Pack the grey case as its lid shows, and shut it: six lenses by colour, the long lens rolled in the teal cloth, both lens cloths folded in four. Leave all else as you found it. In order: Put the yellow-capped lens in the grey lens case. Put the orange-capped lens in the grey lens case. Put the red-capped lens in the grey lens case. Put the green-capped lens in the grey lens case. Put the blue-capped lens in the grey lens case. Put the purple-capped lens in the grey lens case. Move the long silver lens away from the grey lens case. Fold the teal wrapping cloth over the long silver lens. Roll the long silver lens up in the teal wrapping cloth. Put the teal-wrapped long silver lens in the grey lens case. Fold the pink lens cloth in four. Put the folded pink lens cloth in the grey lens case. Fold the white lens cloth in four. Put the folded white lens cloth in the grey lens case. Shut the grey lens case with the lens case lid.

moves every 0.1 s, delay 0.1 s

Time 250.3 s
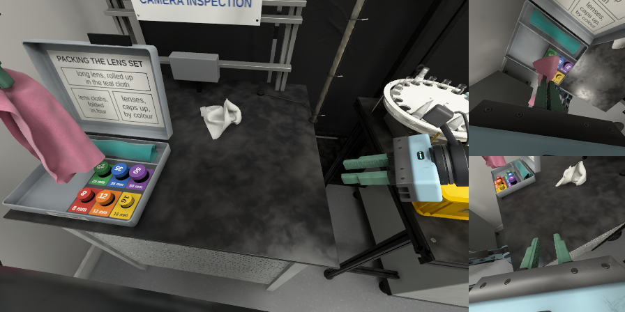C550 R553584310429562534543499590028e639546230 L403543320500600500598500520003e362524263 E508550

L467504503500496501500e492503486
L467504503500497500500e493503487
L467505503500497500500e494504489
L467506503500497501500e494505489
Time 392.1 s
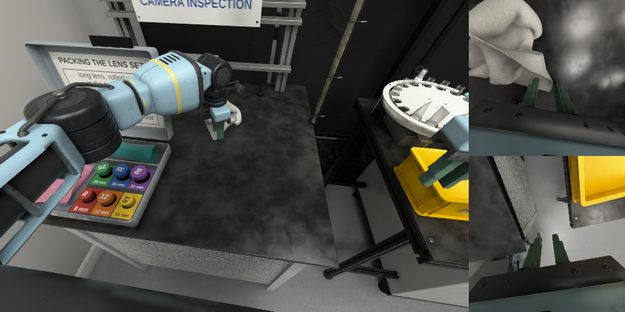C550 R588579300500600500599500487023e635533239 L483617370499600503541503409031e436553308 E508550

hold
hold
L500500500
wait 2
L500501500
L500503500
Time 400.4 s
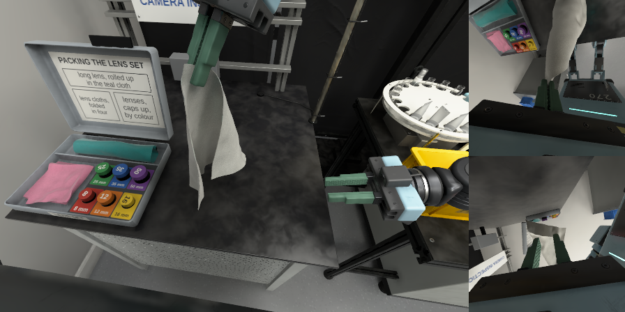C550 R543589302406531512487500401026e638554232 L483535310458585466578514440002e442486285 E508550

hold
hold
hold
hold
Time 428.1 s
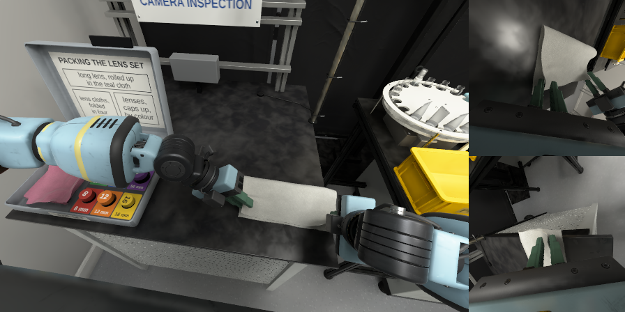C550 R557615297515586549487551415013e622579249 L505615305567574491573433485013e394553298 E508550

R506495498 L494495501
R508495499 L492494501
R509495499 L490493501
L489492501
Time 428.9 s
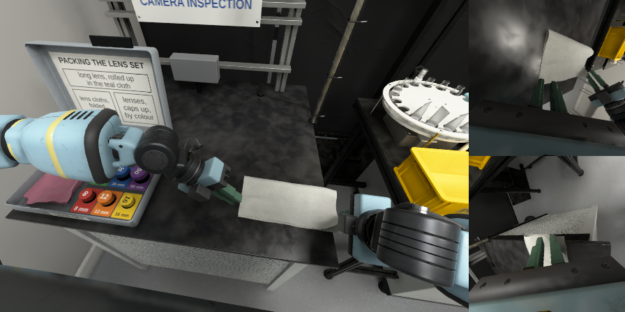C550 R561612296515586549487551415013e625576246 L498610305567574491573433485013e388551295 E508550

hold
R502499499499499500500 L497498500500499501500
R505498499497498501500 L492495501500499503500
R510498499495497503500 L487489502500499504500
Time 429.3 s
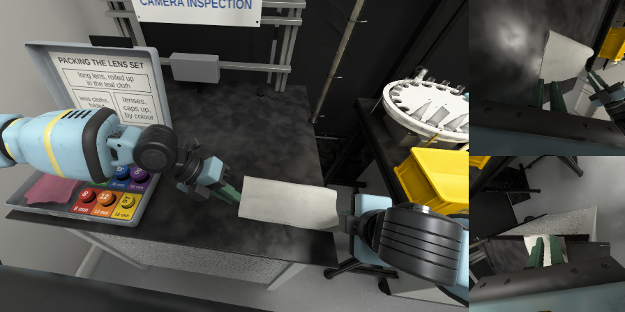C550 R562612296514587548488549414013e626575245 L497609306565575492574434486013e387550294 E508550

R513498498493496504500 L482485502500499506505
R513497499495494504500 L479483502500499508500e492480495
R512496500498491503500 L478482503500499510506
R511496500500489502500 L478482503500499511500
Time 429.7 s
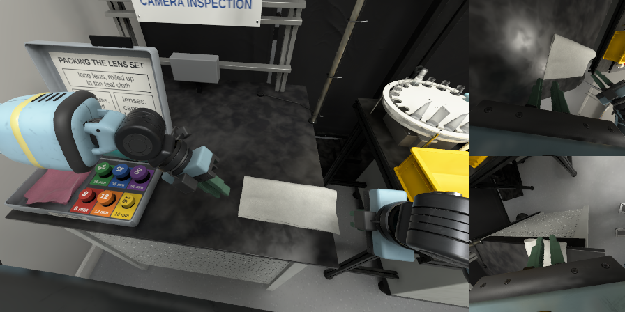C550 R567610296506590542494543410013e633569237 L488601307557582493581443487024e383542292 E508550

R509496501501489502500 L478482503501499510504
R508498502501489502500 L478483504501499509500
R506499502502489501504 L479484503500499509500
R505499502504489502500 L482488503500499508500
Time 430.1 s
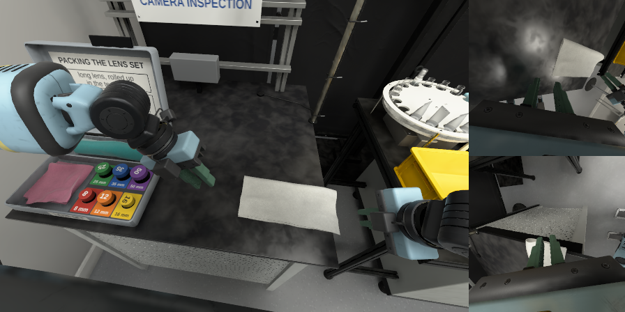C550 R571609297497590544508545411017e637563229 L479594308544589495589455488028e380536289 E508550

R503499502505488502503 L484490503501500507500
R502499503506488502500 L485491503501500506500
R501500503506488503503 L486491502501500506500e497490496
R501500504507488503500 L486491502500500506500e497488496
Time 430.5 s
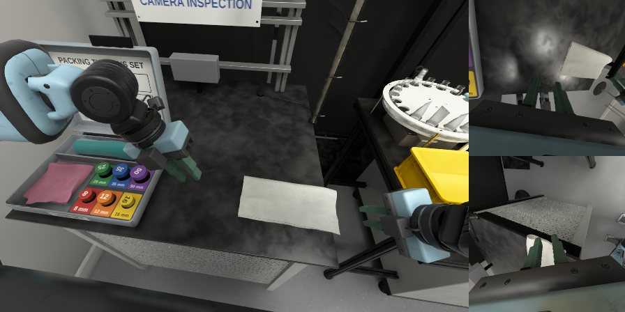C550 R572609298485585550522552418023e639558221 L472590309536593496592464488028e379532287 E508550

R501501503507488502503 L485492502500500506500
R501501503506488502500 L485492503501500506500
R500501503506488503504 L485492503501500506500
R500501503507488503500 L485492503501500506500
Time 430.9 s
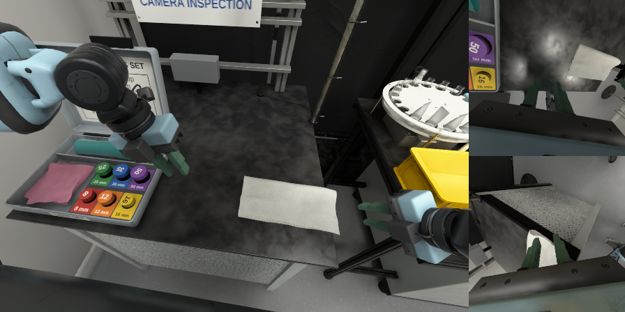C550 R572610299473580554534561428030e641555215 L465586310528596497595472488028e377529286 E508550

R500502503506488502500 L485493502501500506500
R499503503505487503500 L484493502501500506500
R497504503504487504500 L483493503500500505500
R497504503504487504500 L483493504500500505500
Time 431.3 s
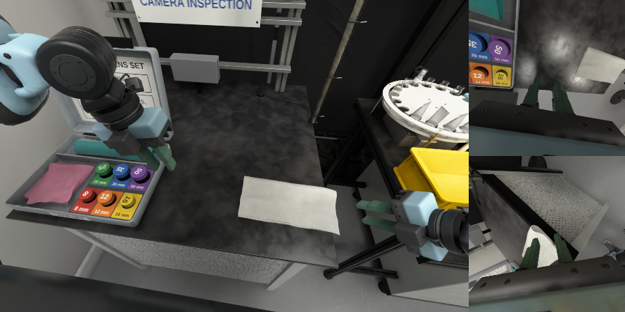C550 R572611300459574554544568441030e641553212 L458583311520598498597480488028e376528284 E508550

R497504503504487504504 L483494503501500505500
R497505502504487504500 L483494503501500505500
R497505502504487504500 L483495503500500505500
R496505502504487504500 L484495503500500505500
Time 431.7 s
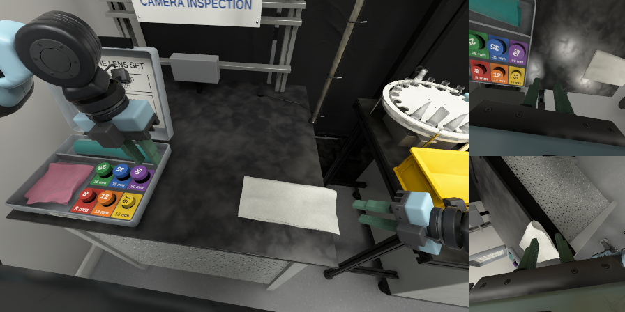C550 R571613301445568548550573454034e641554212 L451581313512599498598487488028e374527281 E508550

R495505502504487504500 L484495503501500505500e496494494
R494505503504487504500 L483495503501500505500
R494506503504486504503 L482495503501500505500
R491508503503486505500e497512514 L479495504500500504500
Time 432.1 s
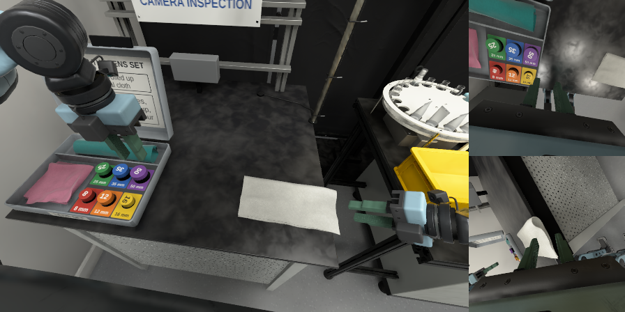C550 R568616302432562540553579468037e640558216 L444578314505600500599495487028e372525279 E508550

R488510504503487505500e496514515 L478495504500500503500
R488509504503488504500e495516514 L480496504500500503500
R489508503502490503500 L483497503501500503500
R493506502501493502500 L488498502
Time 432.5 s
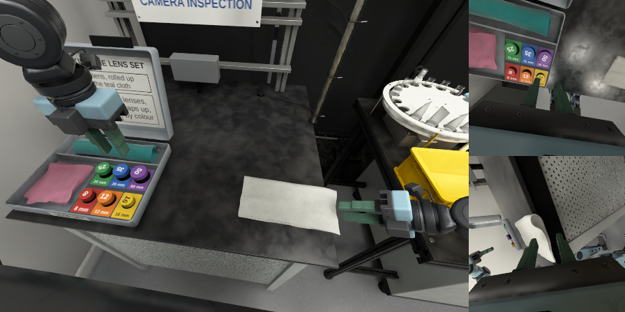C550 R563620304422556529553583480037e638564222 L435576315501600500599499487028e368526275 E508550

R496503501501496502500 L492499501500500501500
R498502501500498501500
R499501500
hold
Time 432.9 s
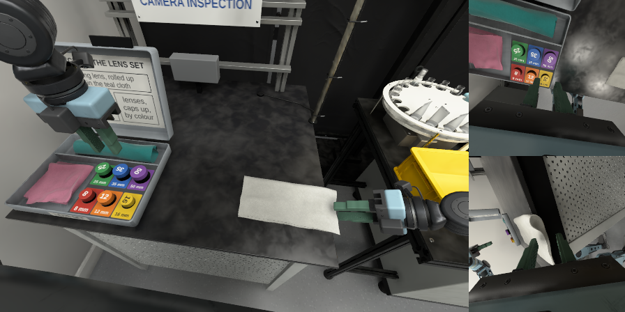C550 R562621304420555526552584483037e637567223 L433576316500600500599500487028e368526274 E508550

hold
hold
R499501500500500500503
R497502501500500500507
R495503502
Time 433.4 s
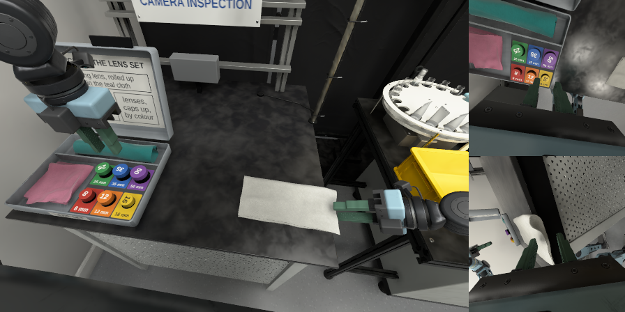C550 R562621304420555526552584483044e637567224 L433576316500600500599500487028e368526274 E508550

R494503502501501500503
R494502502
R493501502500500500500
R493500503
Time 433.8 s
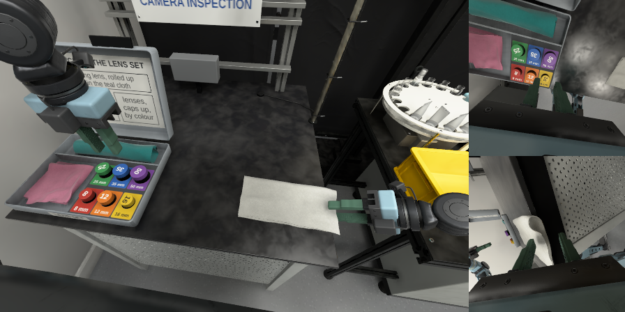C550 R559622305421554527552584483047e636568225 L433576316500600500599500487028e368526274 E508550

R493500503
R493500503
R493500502
R495500501
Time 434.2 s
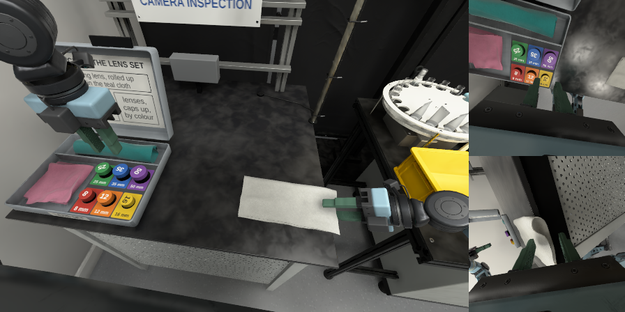C550 R556622306420554527552584483047e635570227 L433576316500600500599500487028e368526274 E508550

R497500501
hold
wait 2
R500499500
R500498500500500500496
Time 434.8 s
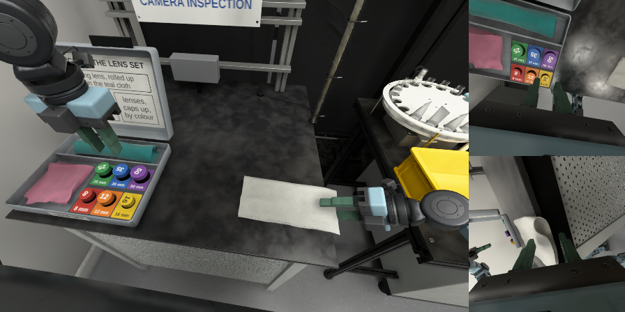C550 R555622307420554527552584483047e635570227 L433576316500600500599500487028e368526274 E508550

R500497500
R501498500500500500497
R501498499
R502499499499500500497
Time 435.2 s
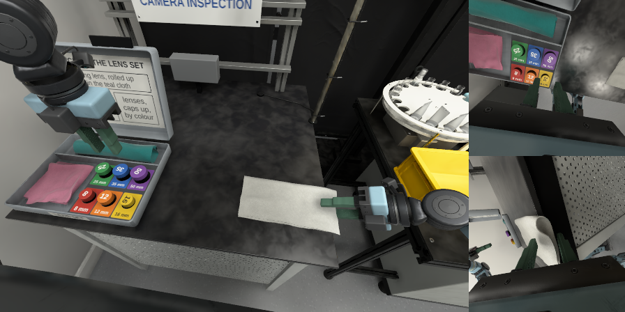C550 R555621307420554527552584483040e635569227 L433576316500600500599500487028e368526274 E508550

R502499499
R503499500500500500496
R502499499
R502499499500500500497
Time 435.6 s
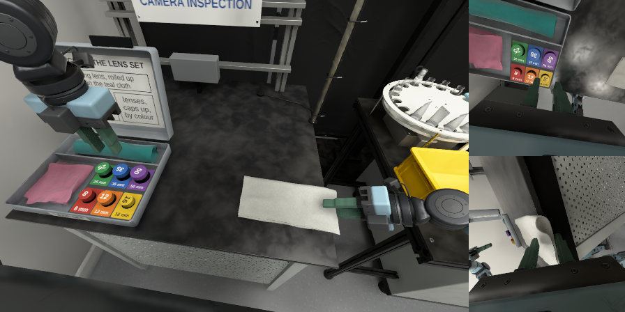C550 R556621306420555526552584483033e636569227 L433576316500600500599500487028e368526274 E508550

R502499500
R502499500500500500496
hold
R501499499500500500497
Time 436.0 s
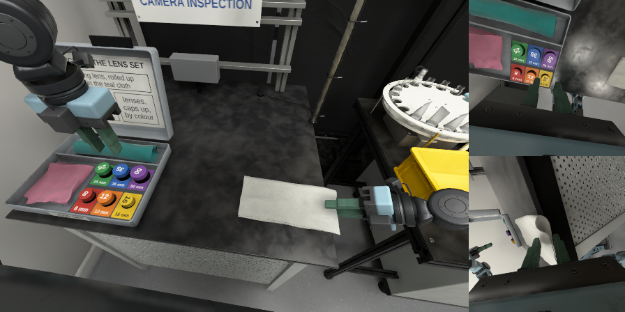C550 R557620306420555526552584482026e636568226 L433576316500600500599500487028e368526274 E508550

R501499499
R502499500
hold
R501500500500500500496
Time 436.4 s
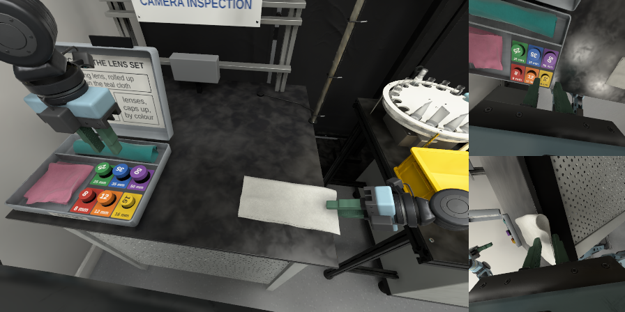C550 R558620306421555526552584483023e636568226 L433576316500600500599500487028e368526274 E508550

hold
R500500499500500500494
hold
R501499500
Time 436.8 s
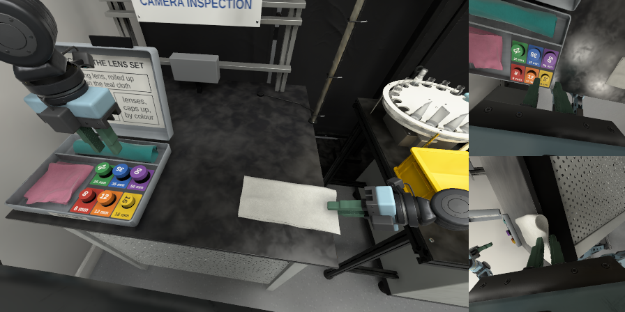C550 R558620306420555526552584483013e636568226 L433576316500600500599500487028e368526274 E508550

hold
R501500500500500500496
R500500500
hold
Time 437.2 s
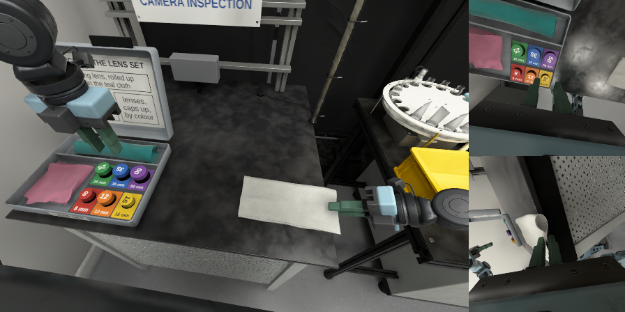C550 R558620306420555526552584483008e636568226 L433576316500600500599500487028e368526274 E508550

hold
R500500500500500500495
hold
hold
hold
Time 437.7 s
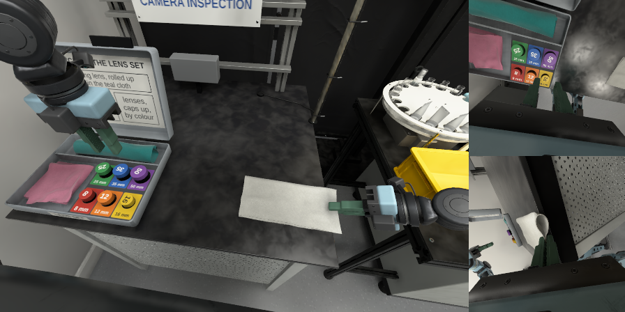C550 R558619306420554526551584483003e636568226 L433576316500600500599500487028e368526274 E508550

hold
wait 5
R500500499499500498500
R499496500499500496500
R496489500499500493500
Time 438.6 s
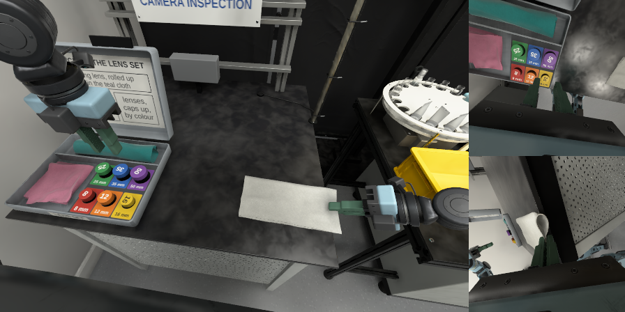C550 R558618306422556526554583482003e636567226 L433576316500600500599500487028e368526274 E508550

R492484500499500491500
R491484500498500489500
R490485501498500488500
R490485502498499487500
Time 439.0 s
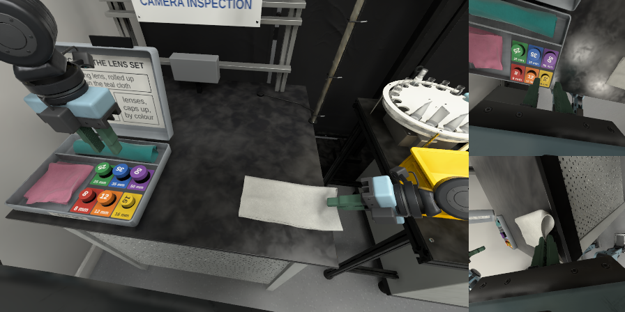C550 R554611306431568525565573481003e636563230 L433576316500600500599500487028e368526274 E508550

R489484502497499487500
R487484502497500487500
R486485502498500486500
R487488502498500486500e489493530
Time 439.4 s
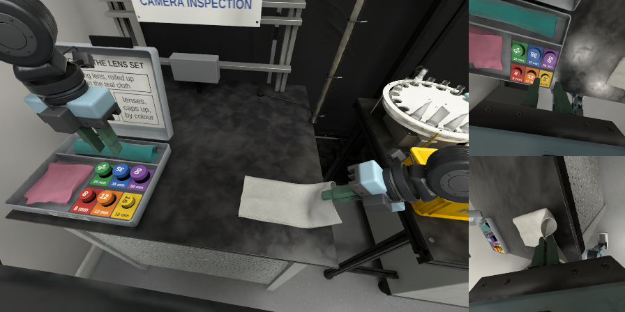C550 R548604307446581522579558479003e633561241 L433576316500600500599500487028e368526274 E508550

R488491502498500486500e487492531
R488493502498500486500
R488494502498500486500
R488494502498500486500
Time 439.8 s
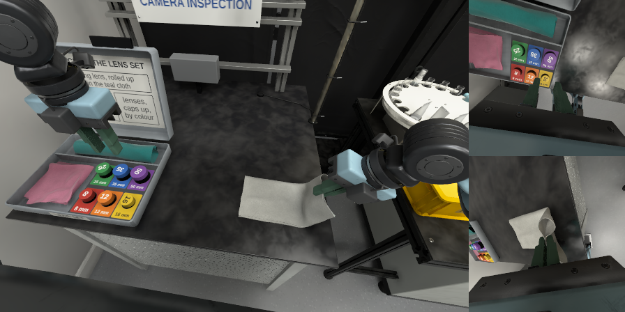C550 R543601308464591520589540477003e627559254 L433576316500600500599500487028e368526274 E508550

R488494502498500486500
R487494502498500486500
R487495503498500486500
R488496502498500486500
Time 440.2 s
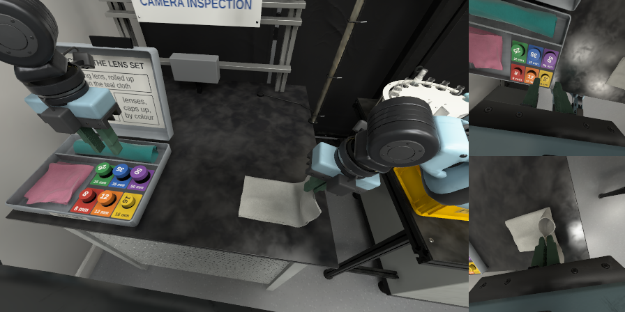C550 R537599309483597517595521476003e616555268 L433576316500600500599500487028e368526274 E508550

R488497502498500486500
R487498502498500487500
R486500502498500487500e468488525
R485501503498500486500e466487524
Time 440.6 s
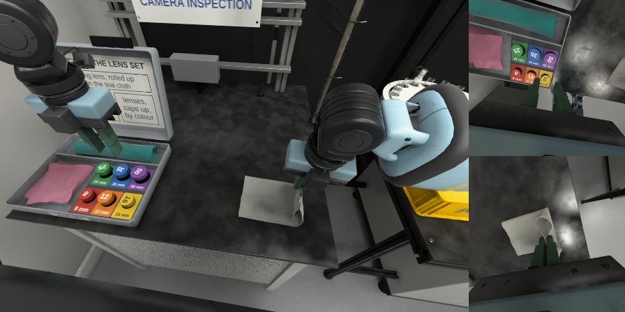C550 R532598310503599514597501476003e603551279 L433576316500600500599500487028e368526274 E508550

R485503503497500486500e464485522
R485505502497500486500e464481519
R486506502498500486500e463480517 L500500500
R487507502498500487500e463481514
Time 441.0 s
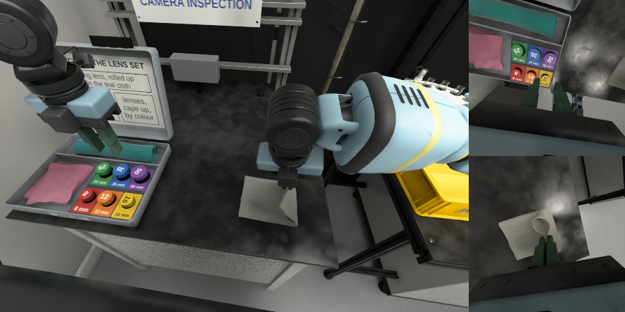C550 R525600311524596511595479476003e587543287 L433576316500600500599500487028e368526274 E508550

R487507502498500487500e461483512
R486507503498500488500e462483509
R486510503498500488500e461486507
R485512503498500489500e460488505
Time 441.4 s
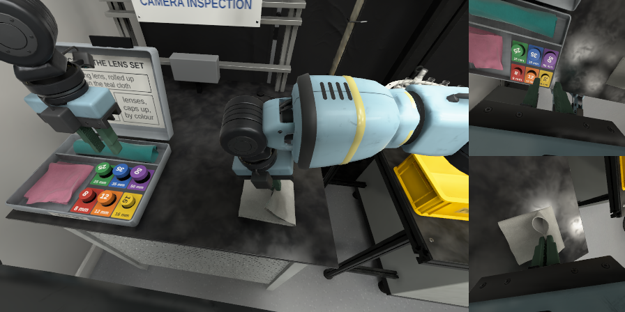C550 R519604312542591508589461477003e570537291 L433576316500600500599500487028e368526274 E508550

R484515502498500489500e457496504
R484514503499500490500e457499502
R485515503499500490500e460505500
R486514503499500490500e465510498
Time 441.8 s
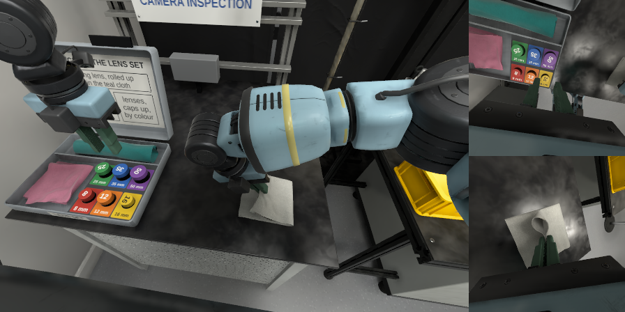C550 R512609313556583506582447478003e552536292 L433576316500600500599500487028e368526274 E508550

R487514502498499492500
R489512501499499495500
R492510501500500497500
R494507501
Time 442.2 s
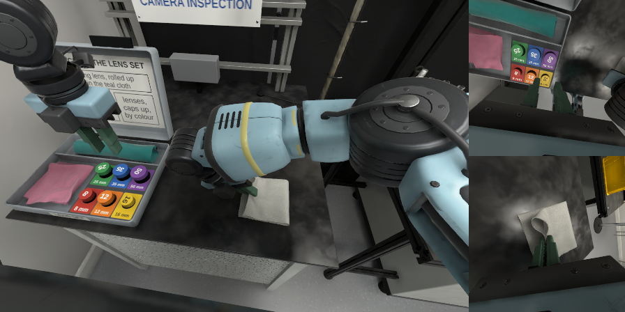C550 R508615313563578505577439479003e542542291 L433576316500600500599500487028e368526274 E508550

R497504501500500499500e497507499
Re499506500
hold
R500500500
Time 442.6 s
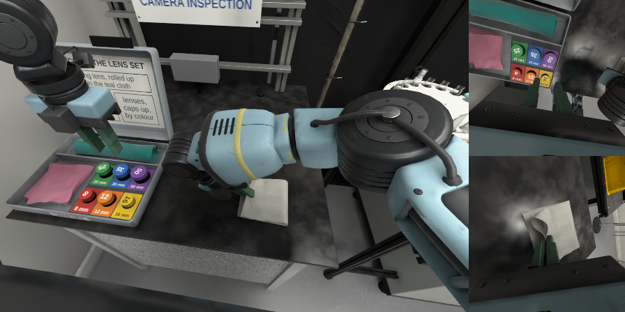C550 R507616313563577505576439479003e541544291 L433576316500600500599500487028e368526274 E508550

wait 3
R498499501
R496498501e498506500
R496498501
R498499501500500500510
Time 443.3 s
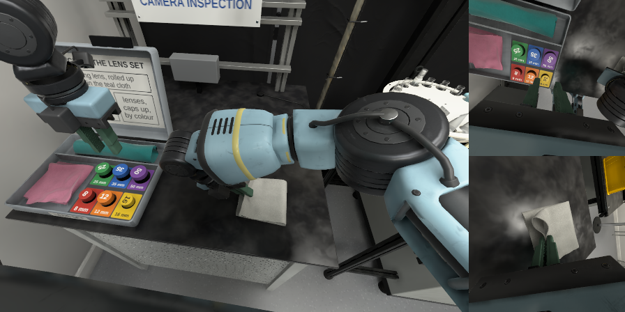C550 R506615314563577505576439479003e540545291 L433576316500600500599500487028e368526274 E508550

hold
hold
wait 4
R498498500
R496497500e498505500
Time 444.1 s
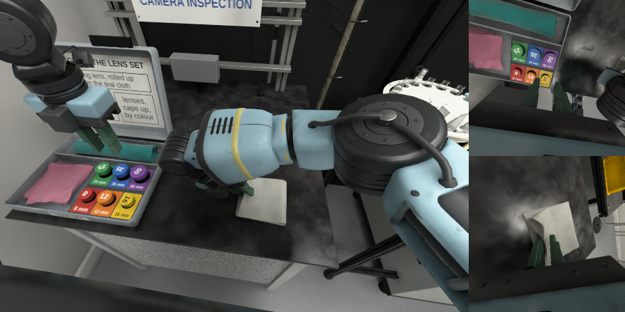C550 R505615314563577505576439479013e540545290 L433576316500600500599500487028e368526274 E508550

hold
R499499501
hold
hold
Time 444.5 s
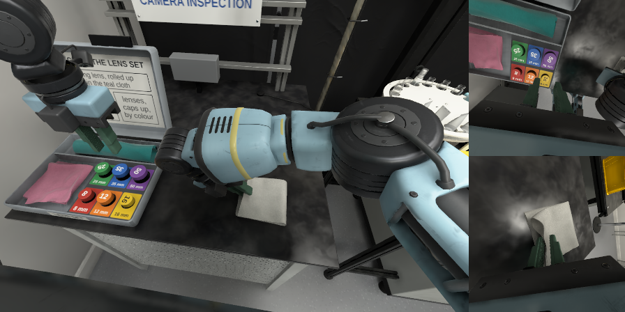C550 R504614314563577505576439479013e539546290 L433576315500600500599500487028e368526274 E508550

hold
R498495499500500502500
R496487499501500505500e506484501 L501500501
R495476499502500508500e511471501 L502500501
R495469498501499512500e519470502 L504501500
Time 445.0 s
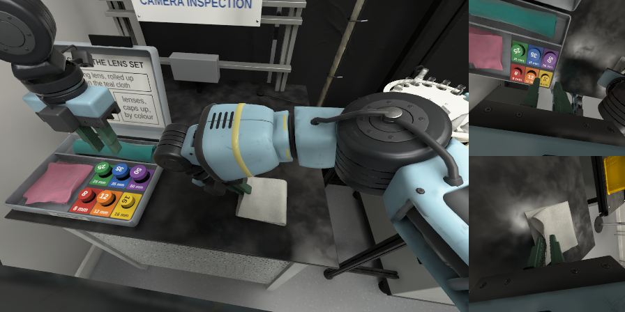C550 R503610314559580506579443478013e542539291 L433576316500600500599500487028e368526274 E508550

R504468496500499514500e535472502 L509501499
R517470495498499515500e546468500 L514501499
R528476494497498515500e555472496 L517501500
R533481493496498514500e560482493 L518502500
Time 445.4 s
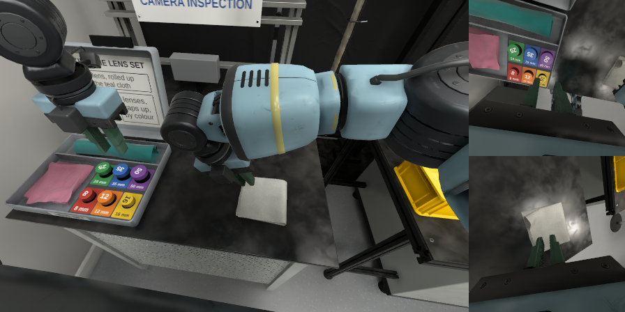C550 R507597313541591506590460481013e561527291 L438577316500600500599500487028e371525278 E508550

R536484493495498513500 L518502499
R536481494495498513500 L520500499
R537485493495498513500 L522503498
R537486493496498512505 L524503498e517494514
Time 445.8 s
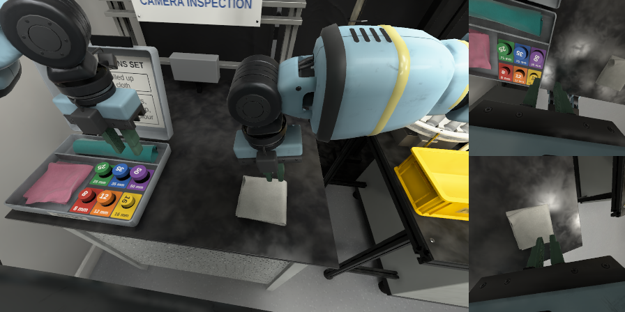C550 R522589310522598501597478486013e587525285 L446577315500600500599500487028e377523283 E508550

R538489493498499509500 L531504498500500501500e524491518
R539491493500500506505 L538506497e531492522
R539493493500500505500 L542507497500501501500e535494523
R538493494500500505504 L542507497501501501500e538495522
